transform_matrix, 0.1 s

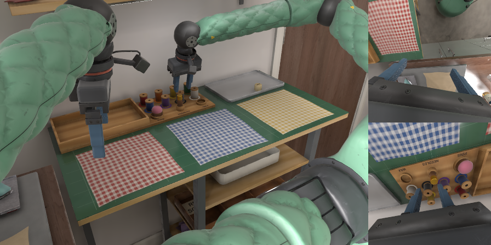R 768 79 101, 26 -1 -97, 2 100 0, 40. L 378 471 253, 3 7 -100, -94 34 0, 110. Base. Camera -142 564 574, 75 -40 -52, -49 -87 -4
right matrix: -0.966 0.021 0.259 0.768 0.020 1.000 -0.007 0.079 -0.260 -0.002 -0.966 0.101; gripper: 0.040
left matrix: -0.337 -0.941 0.027 0.378 -0.938 0.338 0.074 0.471 -0.079 0.000 -0.997 0.253; gripper: 0.110
base: 0.000 0.000 0.000

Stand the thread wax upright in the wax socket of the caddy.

right matrix: -0.969 0.021 0.246 0.766 0.021 1.000 -0.004 0.036 -0.246 0.001 -0.969 0.108
left matrix: -0.337 -0.941 0.027 0.378 -0.938 0.338 0.074 0.469 -0.078 0.000 -0.997 0.253
